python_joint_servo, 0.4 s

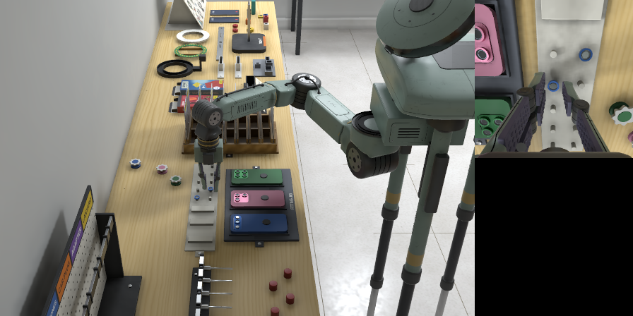R joints 69 95 -83 109 97 -95 -50, 682 -121 37, 0 0 -100, 100 0 0, 23. Torso joints 617. Base. Camera 591 1365 1120, 0 -83 -55, -100 0 -1
arm.servo_j([1.213, 1.654, -1.454, 1.898, 1.687, -1.655, -0.878])
arm.gripper.move(0.023)
torso.move(0.617)
base.move(0.000, 0.000, 0.000)

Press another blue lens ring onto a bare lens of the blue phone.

arm.servo_j([1.213, 1.644, -1.463, 1.899, 1.677, -1.651, -0.878])
